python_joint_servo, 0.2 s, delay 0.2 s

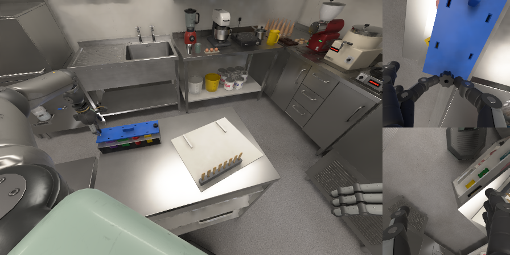R joints -17 129 29 136 -65 29 68, 379 -304 367, 0 0 -100, 0 100 0, 126, tips 0 -75 145, 23 74 147, 0 74 147, -23 74 147. L joints 82 76 -104 51 -71 11 119, 406 735 130, 1 2 -100, -62 -79 -2, 24, tips 0 22 145, 23 -84 142, 0 -19 146, -23 -84 142. Torso joints 928. Base. Head 25 47. Camera 127 35 754, 61 29 -74, 43 -90 0
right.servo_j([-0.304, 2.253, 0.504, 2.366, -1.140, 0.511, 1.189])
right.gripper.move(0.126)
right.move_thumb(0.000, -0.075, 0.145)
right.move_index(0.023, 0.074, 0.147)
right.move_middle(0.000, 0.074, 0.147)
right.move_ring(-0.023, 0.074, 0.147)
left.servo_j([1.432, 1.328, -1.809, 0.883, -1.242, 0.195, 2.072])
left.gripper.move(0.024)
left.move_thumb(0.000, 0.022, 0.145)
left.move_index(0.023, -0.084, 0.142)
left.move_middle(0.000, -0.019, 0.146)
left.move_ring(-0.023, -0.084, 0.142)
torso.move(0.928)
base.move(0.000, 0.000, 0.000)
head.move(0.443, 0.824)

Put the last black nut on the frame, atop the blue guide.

right.servo_j([-0.303, 2.252, 0.503, 2.366, -1.141, 0.511, 1.188])
left.servo_j([1.410, 1.328, -1.806, 0.889, -1.213, 0.200, 2.084])
left.gripper.move(0.009)
left.move_thumb(0.000, 0.018, 0.143)
left.move_middle(0.000, -0.012, 0.144)
left.move_ring(-0.023, -0.083, 0.142)
base.move(0.000, 0.000, 0.001)
head.move(0.441, 0.824)
